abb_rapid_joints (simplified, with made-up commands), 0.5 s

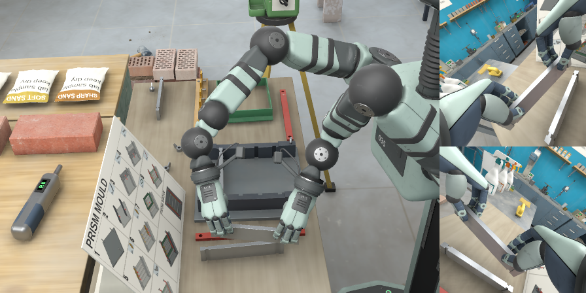R joints 116 7 45 72 4 -48 -60, 522 47 125, -27 6 -96, 21 98 1, 4, tips 12 29 104, 16 47 105, 3 45 105, -10 43 103. L joints 140 -7 55 129 70 -7 97, 415 90 117, 26 -14 -96, -50 -86 -1, 4, tips 14 -28 104, 20 -46 105, 3 -44 104, -11 -42 103. Torso joints 722. Base. Camera 690 915 1065, -14 -77 -63, -97 22 -5
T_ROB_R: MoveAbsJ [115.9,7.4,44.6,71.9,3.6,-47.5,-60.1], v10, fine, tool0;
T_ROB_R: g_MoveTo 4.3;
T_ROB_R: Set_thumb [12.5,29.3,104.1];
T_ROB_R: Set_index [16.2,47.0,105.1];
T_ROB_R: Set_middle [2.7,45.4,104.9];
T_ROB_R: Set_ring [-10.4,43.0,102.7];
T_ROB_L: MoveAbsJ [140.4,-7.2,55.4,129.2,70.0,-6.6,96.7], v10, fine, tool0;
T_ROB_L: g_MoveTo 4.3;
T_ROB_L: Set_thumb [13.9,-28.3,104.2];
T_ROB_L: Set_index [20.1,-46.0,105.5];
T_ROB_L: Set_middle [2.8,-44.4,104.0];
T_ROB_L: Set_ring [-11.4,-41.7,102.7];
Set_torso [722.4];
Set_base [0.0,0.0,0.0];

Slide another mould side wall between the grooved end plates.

T_ROB_R: MoveAbsJ [121.6,18.8,45.6,87.6,10.7,-29.3,-50.5], v150, fine, tool0;
T_ROB_R: g_MoveTo 0.0;
T_ROB_R: Set_thumb [15.6,54.5,92.5];
T_ROB_R: Set_index [16.5,33.2,99.3];
T_ROB_R: Set_middle [3.5,38.6,101.4];
T_ROB_R: Set_ring [-9.5,37.4,100.0];
T_ROB_L: MoveAbsJ [141.1,1.9,50.6,129.4,62.5,9.1,70.8], v100, fine, tool0;
T_ROB_L: g_MoveTo 0.0;
T_ROB_L: Set_thumb [13.9,-54.3,92.2];
T_ROB_L: Set_index [16.1,-29.0,97.5];
T_ROB_L: Set_middle [3.8,-40.4,102.0];
T_ROB_L: Set_ring [-10.0,-36.6,100.2];
